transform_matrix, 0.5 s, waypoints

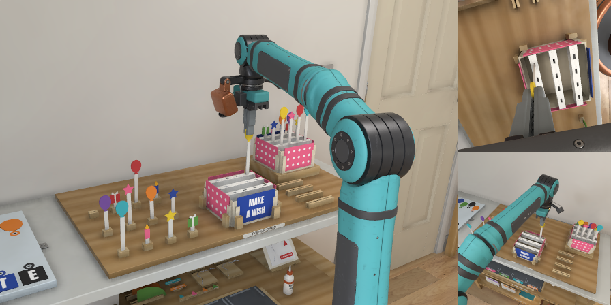R 539 -341 236, 0 0 -100, -92 40 0, 2. Base. Camera -136 785 654, 51 -78 -35, -83 -56 4
matrix: -0.400 -0.917 -0.002 0.539 -0.917 0.400 0.003 -0.341 -0.002 0.003 -1.000 0.236; gripper: 0.002
base: 0.000 0.000 0.000

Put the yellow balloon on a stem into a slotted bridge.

matrix: -0.299 -0.954 -0.005 0.540 -0.954 0.299 0.005 -0.341 -0.003 0.006 -1.000 0.223; gripper: 0.000
